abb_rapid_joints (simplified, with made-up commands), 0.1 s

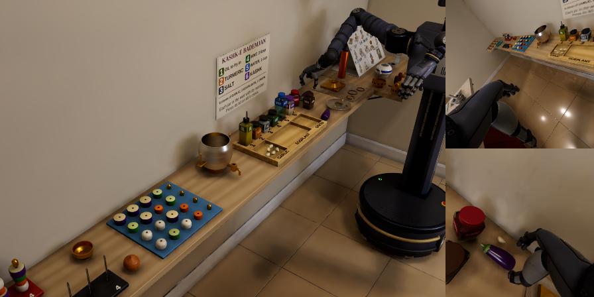R joints 80 125 -110 125 -141 75 -75, 173 -619 79, -9 0 -100, 0 -100 0, 55, tips 15 12 124, 24 83 125, 6 82 125, -10 40 66, -21 39 59. L joints 86 18 -54 99 60 -102 45, 545 15 367, 0 0 -100, -93 37 0, 96, tips 15 12 123, 21 -106 124, 4 -106 125, -13 -107 122, -28 -104 102. Torso joints 673. Base. Camera 2405 473 1192, -68 -51 -53, -61 79 1
T_ROB_R: MoveAbsJ [80.1,124.7,-110.4,125.4,-141.0,74.5,-75.0], v10, fine, tool0;
T_ROB_R: g_MoveTo 55.3;
T_ROB_R: Set_thumb [15.4,12.3,124.4];
T_ROB_R: Set_index [23.6,83.0,125.5];
T_ROB_R: Set_middle [6.4,82.1,125.2];
T_ROB_R: Set_ring [-9.9,40.3,66.1];
T_ROB_R: Set_little [-21.0,39.3,59.5];
T_ROB_L: MoveAbsJ [86.0,18.2,-53.7,98.5,60.1,-101.7,44.9], v10, fine, tool0;
T_ROB_L: g_MoveTo 96.0;
T_ROB_L: Set_thumb [15.0,12.0,123.1];
T_ROB_L: Set_index [21.1,-105.6,124.2];
T_ROB_L: Set_middle [4.0,-106.2,125.3];
T_ROB_L: Set_ring [-12.6,-106.9,121.5];
T_ROB_L: Set_little [-28.2,-104.4,102.2];
Set_torso [673.3];
Set_base [0.0,0.0,0.0];

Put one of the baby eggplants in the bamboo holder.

T_ROB_R: MoveAbsJ [80.1,124.7,-110.5,125.2,-141.2,74.3,-75.0], v10, fine, tool0;
T_ROB_R: g_MoveTo 49.3;
T_ROB_R: Set_thumb [15.4,15.1,124.4];
T_ROB_R: Set_index [23.6,80.5,125.4];
T_ROB_R: Set_middle [6.4,80.6,125.2];
T_ROB_R: Set_ring [-9.9,40.3,66.2];
T_ROB_R: Set_little [-20.7,39.3,59.4];
